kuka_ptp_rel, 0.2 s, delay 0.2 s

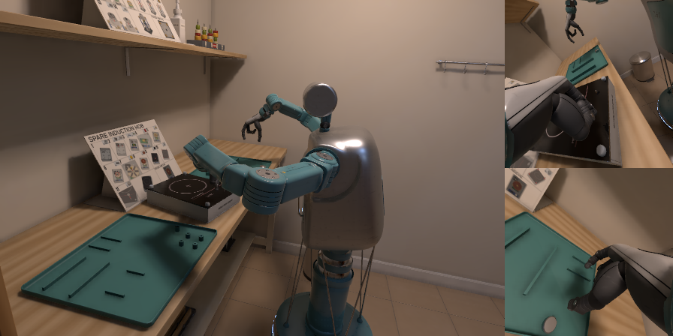R joints 119 70 -79 122 75 -91 60, 502 -318 172, 0 0 -100, 99 -17 0, 44, tips 18 1 124, 24 84 125, 5 34 76. L joints 115 74 -93 109 129 -66 -41, 452 252 110, -8 -15 -98, -29 95 -12, 0, tips 21 -44 80, 18 -47 124, 6 -44 75. Torso joints 194. Base. Camera 57 1163 529, 26 -91 -32, -95 -30 6

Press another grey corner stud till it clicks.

R: PTP_REL {A1 0.03, A2 -0.03, A3 0.01, A4 0.05, A5 0.01, A6 -0.06, A7 0.06}
R: GRIP(43.3)
L: PTP_REL {A1 -0.48, A2 0.41, A3 0.42, A4 -2.26, A5 0.52, A6 -1.73, A7 -2.14}
